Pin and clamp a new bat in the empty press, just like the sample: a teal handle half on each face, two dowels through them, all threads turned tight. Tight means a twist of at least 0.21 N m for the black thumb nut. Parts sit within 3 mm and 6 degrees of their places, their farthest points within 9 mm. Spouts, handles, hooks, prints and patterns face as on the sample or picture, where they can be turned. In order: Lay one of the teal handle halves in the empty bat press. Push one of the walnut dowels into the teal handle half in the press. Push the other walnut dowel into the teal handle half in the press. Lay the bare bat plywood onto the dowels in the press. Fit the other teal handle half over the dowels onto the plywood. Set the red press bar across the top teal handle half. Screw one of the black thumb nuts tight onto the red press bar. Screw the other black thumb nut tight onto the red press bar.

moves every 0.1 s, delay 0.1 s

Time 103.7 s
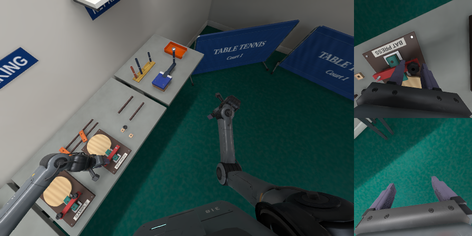C569 R565696331487598514581502559094e559650237 L384702248500600500416500446042e369601183

L500500500500454500460
L500500500500463500460
L500500500500479500500
L500500500500493500470
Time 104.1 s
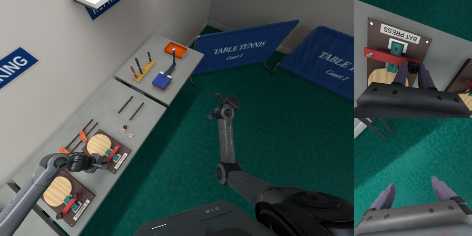C569 R565696331487598514581502559094e559650237 L384702248500600500463500407029e370603182

hold
hold
L500500500500500500500
hold
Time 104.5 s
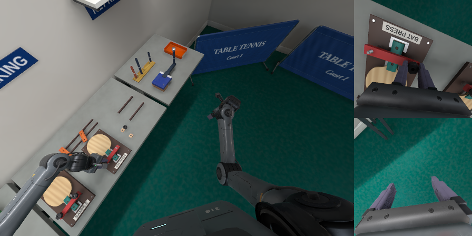C569 R565696331487598514581502559094e559650237 L384702248500600500466500406029e370603182

hold
L500500500500515500500
L500500500500532500500
L500500500500543500500
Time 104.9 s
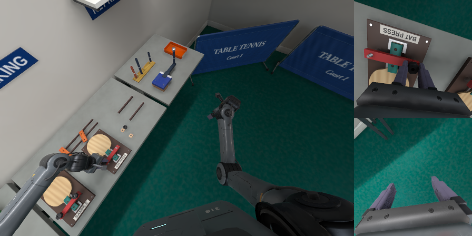C569 R565696331487598514581502559094e559650237 L384702247500600500457500410029e370603182

L500500501500548500500
L500500501500550500500
L501500501500552500500
L501500501500552500500
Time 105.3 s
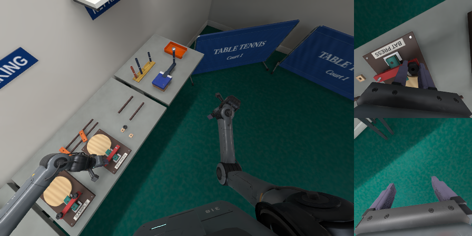C569 R565696331487598514581502559094e559650237 L384702247500600500405500468029e369601183

L501500501500549500500
L502500501500537500500
L502500501500525500500
L502500501500519500500
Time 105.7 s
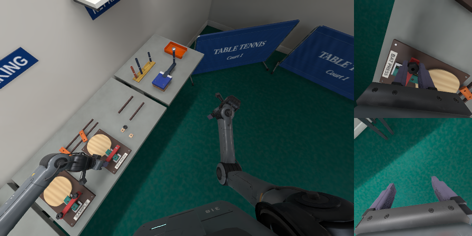C569 R565696331487598514581502559094e559650237 L384702247500600500405500531029e368599184

L502500501500517500500
L502500501500517500500
L502500501500519500500
L502500501500531500500
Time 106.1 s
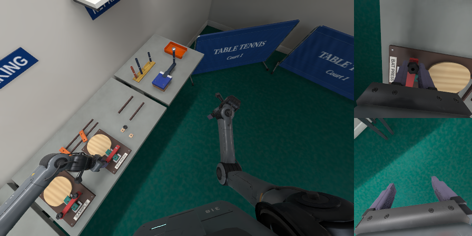C569 R565696331487598514581502559094e559650237 L383702247500600500417500555029e368599184

L503500501500544500500
L503500501500550500500
L503500501500552500500
L503500500500552500500
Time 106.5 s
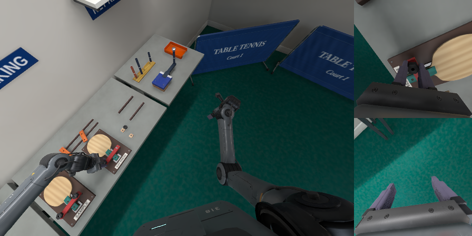C569 R565696331487598514581502559094e559650237 L383702248500600500468500595029e368598185

L503500500500552500500
L503500500500552500500
L503500499500550500500
L503500499500537500500
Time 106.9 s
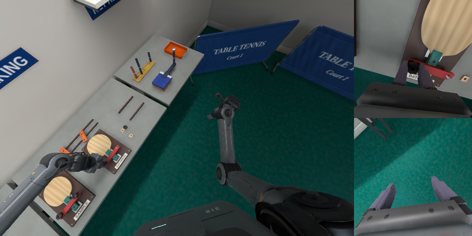C569 R565696331487598514581502559094e559650237 L383702248500600500536500593029e367597185

L503500499500524500500
L503500499500519500500
L503500499500518500500
L503500498500517500500
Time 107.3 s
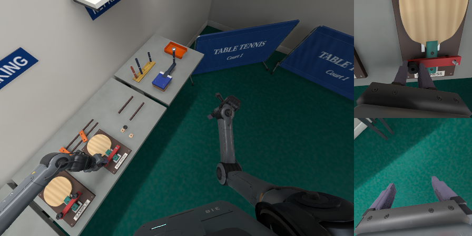C569 R565696331487598514581502559094e559650237 L383702248500600500575500566029e367596186

L503500498499519500500
L503500498499532500500
L502500498499542500500
L502500498499536500500
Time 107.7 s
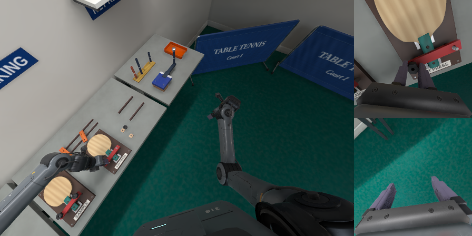C569 R565696332487598514581502559094e559650237 L384702248500600500595500531029e367595186

L502500498499524500500
L502500498499518500500
L502500498499517500500
L502500498499517500500
